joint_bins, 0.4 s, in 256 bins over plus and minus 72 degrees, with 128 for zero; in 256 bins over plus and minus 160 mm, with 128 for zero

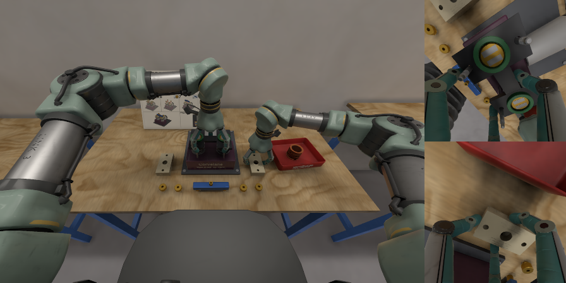R joints 87 38 -96 101 -125 99 33, 502 -191 19, 0 0 -100, -100 1 0, 58, tips 0 -35 146, 33 17 146, -33 18 146. L joints 100 14 -91 94 -117 110 45, 482 6 145, 0 0 -100, 100 1 0, 92, tips 0 45 150, 49 -32 147, -48 -33 148. Torso joints 293. Base. Head 0 45. Camera 108 -1 530, 70 0 -71, 0 -100 0

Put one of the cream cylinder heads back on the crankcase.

132 129 129 129 130 131 127 76 128 128 128 128 128 128 128 128 128 128 128 128 128 128 128 128 138 128 128 128 128 128 128 128 128 128 128 128 128 128 128 128
